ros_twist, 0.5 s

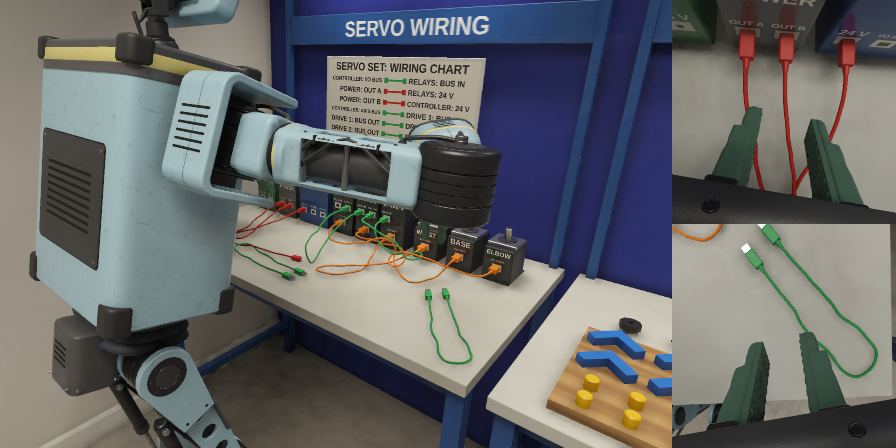R 397 -401 221, 31 5 -95, 14 -99 -1, 25. L 606 359 131, 49 -8 -87, -16 -99 0, 34. Base. Camera -427 -811 566, 72 60 -34, 64 -77 2

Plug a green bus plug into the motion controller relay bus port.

right_twist: {linear: {x: 0.000, y: 0.000, z: 0.000}, angular: {x: 0.00, y: 0.00, z: 0.00}}
right_gripper: {position: 0.025}
left_twist: {linear: {x: -0.166, y: -0.218, z: -0.021}, angular: {x: 0.00, y: 0.00, z: -0.95}}
left_gripper: {position: 0.034}
cmd_vel: {linear: {x: 0.000, y: 0.000}, angular: {z: 0.000}}
